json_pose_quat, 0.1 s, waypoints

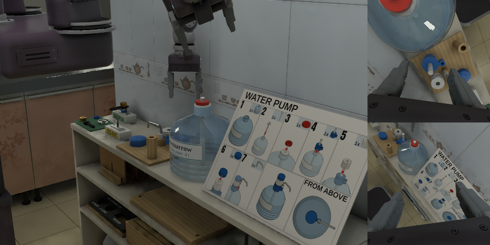R 299 -281 452, 56 39 -73, 80 -48 36, 94. L 510 89 212, -3 -3 -100, -76 65 0, 72. Base. Camera -337 -1069 583, 56 77 -31, 81 -59 -1
{"right": {"position": [0.299, -0.281, 0.452], "rotation": [0.010, -0.780, -0.508, -0.366], "gripper": 0.094}, "left": {"position": [0.510, 0.089, 0.212], "rotation": [0.019, 0.421, -0.907, 0.006], "gripper": 0.072}, "base": [0.000, 0.000, 0.000]}

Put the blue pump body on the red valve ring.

{"right": {"rotation": [0.009, -0.780, -0.508, -0.366]}, "left": {"position": [0.525, 0.127, 0.182], "rotation": [0.005, 0.143, -0.990, -0.001]}}
